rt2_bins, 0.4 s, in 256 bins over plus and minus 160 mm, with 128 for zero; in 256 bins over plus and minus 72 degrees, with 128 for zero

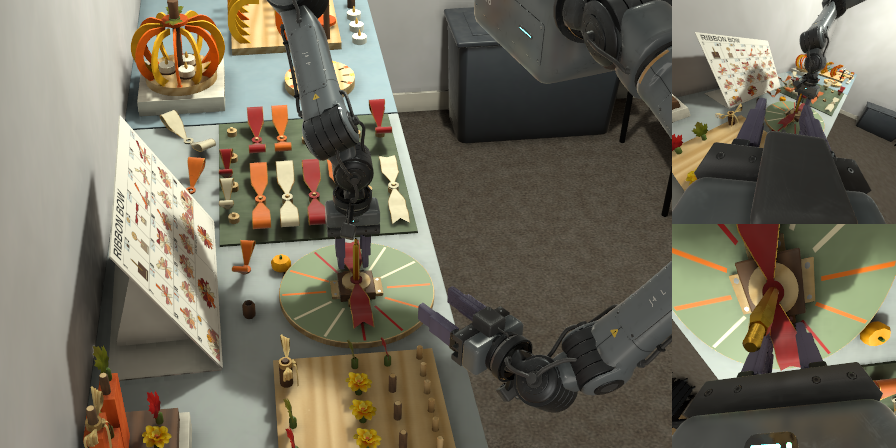R 319 -88 32, 0 -1 -100, 97 -25 0, 34. L 317 283 221, 33 -95 -1, -95 -33 -1, 49. Base. Camera 838 1339 1255, -26 -76 -60, -94 34 -2

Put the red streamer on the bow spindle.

0 128 128 128 128 128 128 130 128 128 128 128 128 128 122 128 128 128
